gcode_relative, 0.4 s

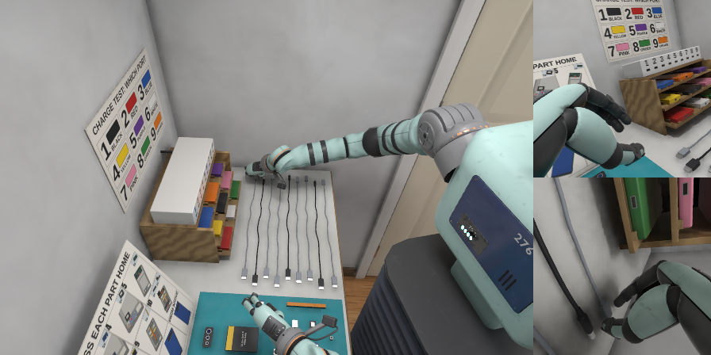R 375 -629 18, -13 -51 -85, 97 -25 0, 9, tips 13 24 104, 13 55 106, 5 37 62. L 449 -99 142, 3 -72 -69, -78 42 -47, 26, tips 13 -20 104, 18 -58 105, 4 -58 105. Base. Camera 505 225 875, -14 -69 -71, -98 19 0

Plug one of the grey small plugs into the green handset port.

T1 G91 G1 X-0.1 Y0.6 Z-4.4 A0.1 B0.0 C0.5 S9.6
T2 G91 G1 X0.0 Y0.0 Z0.0 A0.0 B0.0 C0.0 S26.1
